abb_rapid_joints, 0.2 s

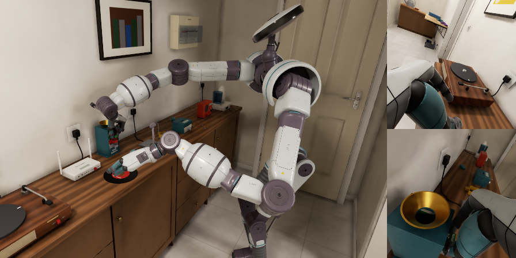R joints 109 5 -119 44 -91 101 -13, 887 -147 133, 21 -13 -97, -58 -82 -2, 9, tips 21 38 154, 23 78 155, 9 56 79. L joints 39 44 -21 112 5 -64 116, 797 334 199, 71 -41 -57, -49 -87 0, 21, tips 21 -29 153, 22 -87 155, 8 -54 93. Torso joints 503. Base. Camera 589 1315 771, -10 -92 -38, -100 8 5
T_ROB_R: MoveAbsJ [109.1,5.3,-119.3,44.0,-91.3,100.5,-12.9], vmax, fine, tool0;
T_ROB_R: g_MoveTo 9.1;
T_ROB_R: Set_thumb [21.0,37.6,153.6];
T_ROB_R: Set_index [23.5,78.0,155.3];
T_ROB_R: Set_middle [8.6,56.2,78.6];
T_ROB_L: MoveAbsJ [38.7,43.6,-21.0,112.5,5.5,-63.6,115.7], vmax, fine, tool0;
T_ROB_L: g_MoveTo 21.3;
T_ROB_L: Set_thumb [21.4,-29.0,153.1];
T_ROB_L: Set_index [22.3,-87.2,155.0];
T_ROB_L: Set_middle [8.4,-54.1,92.7];
Set_torso [503.1];
Set_base [0.0,0.0,0.0];

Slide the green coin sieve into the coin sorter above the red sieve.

T_ROB_R: MoveAbsJ [109.1,5.3,-119.4,44.1,-91.4,100.5,-12.8], vmax, fine, tool0;
T_ROB_R: g_MoveTo 9.7;
T_ROB_R: Set_thumb [21.6,36.0,153.5];
T_ROB_R: Set_index [23.5,79.0,154.8];
T_ROB_R: Set_middle [8.6,55.8,78.6];
T_ROB_L: g_MoveTo 21.1;
T_ROB_L: Set_thumb [21.5,-29.0,153.1];
T_ROB_L: Set_index [22.1,-87.3,154.9];
T_ROB_L: Set_middle [8.5,-54.1,93.1];
Set_base [0.0,0.1,0.0];
